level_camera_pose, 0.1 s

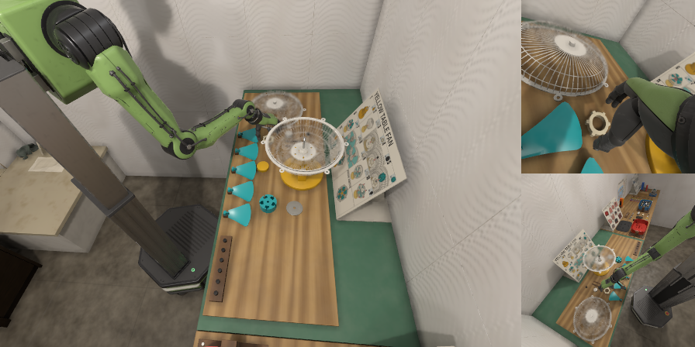R -24 832 860, 0 100 0, 87 0 49, 74, tips 15 2 125, 23 91 126, 6 91 125, -10 40 66. Base. Camera 887, -5 79 61, 100 7 0
R494708465500600500587500549074t500500500i500500500m500500500r500500500 B500500500

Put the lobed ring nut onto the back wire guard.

R494711465500600500587500549074r500500499
